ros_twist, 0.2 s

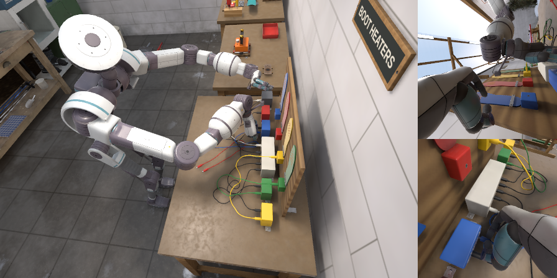R 844 76 28, 29 40 -87, -1 -91 -42, 0, tips 26 43 133, 27 69 136, 9 56 78. L 914 218 253, 81 -59 -7, 45 68 -57, 11, tips 24 -36 133, 26 -80 136, 9 -54 93. Base. Camera 803 -835 1127, -17 60 -78, 98 14 -11

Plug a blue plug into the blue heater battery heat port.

right_twist: {linear: {x: 0.000, y: 0.000, z: 0.000}, angular: {x: 0.00, y: 0.00, z: 0.00}}
right_gripper: {position: 0.000}
right_thumb: {thumb_x: 0.000, thumb_y: 0.015, thumb_z: -0.005}
right_index: {index_x: 0.000, index_y: -0.010, index_z: -0.005}
right_middle: {middle_x: 0.000, middle_y: 0.000, middle_z: 0.000}
left_twist: {linear: {x: 0.000, y: 0.000, z: 0.000}, angular: {x: 0.00, y: 0.00, z: 0.00}}
left_gripper: {position: 0.011}
left_thumb: {thumb_x: 0.000, thumb_y: 0.000, thumb_z: 0.000}
left_index: {index_x: 0.000, index_y: 0.000, index_z: 0.000}
left_middle: {middle_x: 0.000, middle_y: 0.000, middle_z: 0.000}
cmd_vel: {linear: {x: 0.000, y: 0.000}, angular: {z: 0.00}}
